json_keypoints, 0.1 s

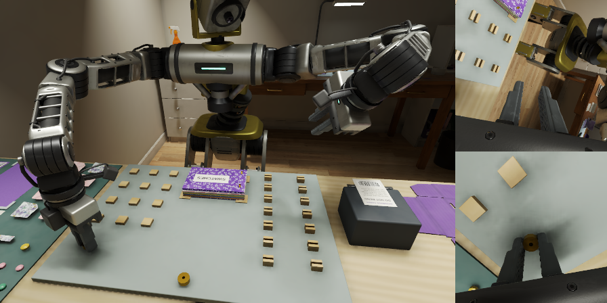R 580 -179 23, 0 0 -100, 39 92 0, 20. L 336 283 207, -58 -39 -72, -71 -19 68, 22. Base. Camera 896 184 445, -85 -16 -49, -17 98 -2
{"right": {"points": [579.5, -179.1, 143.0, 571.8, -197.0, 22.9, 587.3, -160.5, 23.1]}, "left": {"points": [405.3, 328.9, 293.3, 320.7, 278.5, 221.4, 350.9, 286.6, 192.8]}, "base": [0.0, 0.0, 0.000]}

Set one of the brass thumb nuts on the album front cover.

{"right": {"points": [578.9, -178.3, 155.0, 573.2, -191.4, 35.0, 584.7, -164.4, 35.1]}, "left": {"points": [405.3, 328.9, 293.3, 320.7, 278.5, 221.4, 350.8, 286.6, 192.8]}}
